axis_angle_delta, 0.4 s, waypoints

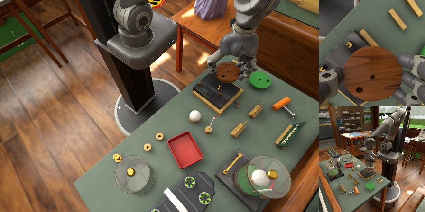R 453 88 962, 0 2 -100, 77 63 1, 84, tips 0 -53 176, 30 46 178, 0 54 178, -30 45 178. Base. Camera 582 -382 1501, -37 31 -88, 74 66 -8

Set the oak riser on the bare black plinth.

position: 0.4 -3.0 0.0; rotation: 0.00 -0.02 1.00 27.7; gripper: 6.9; thumb: 0.0 3.1 -0.6; index: 0.0 -1.6 -0.2; middle: 0.0 -2.7 -0.3; ring: 0.0 -1.4 -0.2
